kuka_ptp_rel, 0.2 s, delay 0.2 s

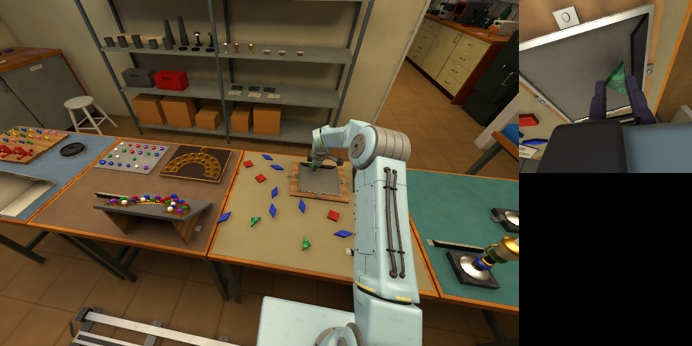R joints 2 57 15 72 -34 51 -84, 728 62 62, 17 -1 -98, 98 0 17, 26. Torso joints 533. Base. Camera 20 198 703, 70 12 -71, 17 -99 0

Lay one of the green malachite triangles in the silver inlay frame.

PTP_REL {A1 0.47, A2 0.34, A3 0.08, A4 -0.29, A5 0.08, A6 -0.45, A7 -0.35}
GRIP(0.0)
